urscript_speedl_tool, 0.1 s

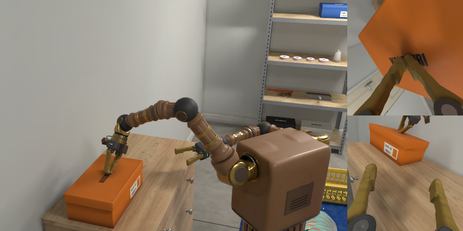R 52 847 1476, -89 8 -45, -45 0 89, 100. L -258 798 1268, -31 78 -55, 37 62 69, 0. Camera 1882, 0 40 92, 100 -1 0

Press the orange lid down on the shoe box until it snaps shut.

speedl(in_tool([0.000, 0.000, 0.000, 0.00, 0.00, 0.00]), a=5) # right
rq_move(0) # right
speedl(in_tool([0.000, 0.000, 0.000, 0.00, 0.00, 0.00]), a=5) # left
rq_move(217) # left
